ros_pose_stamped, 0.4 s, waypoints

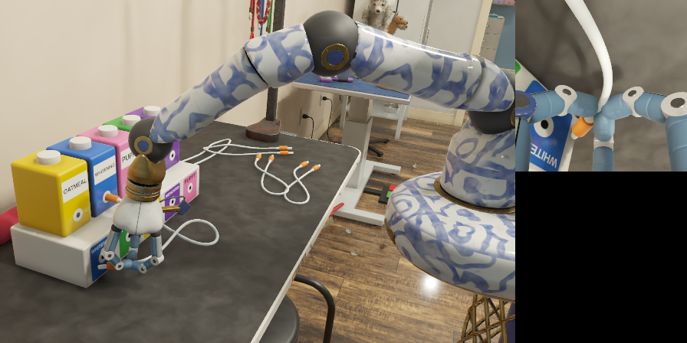R 695 35 41, 17 4 -99, -10 99 3, 2, tips 0 -12 132, 7 5 131, -4 5 131. Base. Camera 526 802 582, -6 -91 -40, -100 4 7
pose: {position: {x: 0.6948, y: 0.0351, z: 0.0406}, orientation: {x: -0.048, y: 0.995, z: 0.019, w: 0.084}}
gripper: {position: 0.0015}
thumb: {thumb_x: 0.0000, thumb_y: -0.0115, thumb_z: 0.1321}
index: {index_x: 0.0072, index_y: 0.0049, index_z: 0.1315}
middle: {middle_x: -0.0036, middle_y: 0.0049, middle_z: 0.1310}
base: {forward: 0.0000, left: 0.0000, turn_left: 0.000}

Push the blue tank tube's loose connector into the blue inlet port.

pose: {position: {x: 0.6905, y: 0.0380, z: 0.0377}, orientation: {x: 0.150, y: 0.982, z: -0.011, w: 0.115}}
gripper: {position: 0.0135}
thumb: {thumb_x: 0.0000, thumb_y: 0.0081, thumb_z: 0.1165}
index: {index_x: -0.0169, index_y: -0.0097, index_z: 0.1065}
middle: {middle_x: 0.0165, middle_y: -0.0097, middle_z: 0.1070}
